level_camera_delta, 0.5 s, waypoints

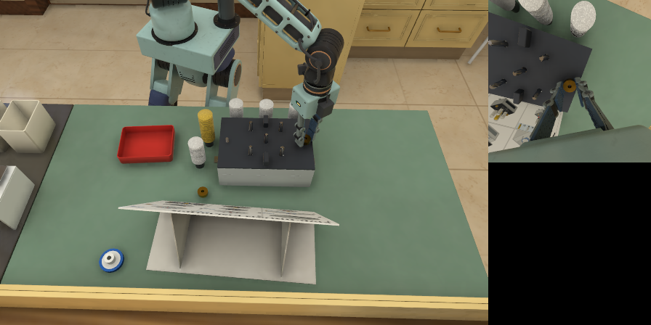R 165 734 578, 1 100 -1, 85 0 52, 27. Camera 858, 0 83 56, 100 0 0

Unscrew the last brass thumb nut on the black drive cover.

R499501501500365502488
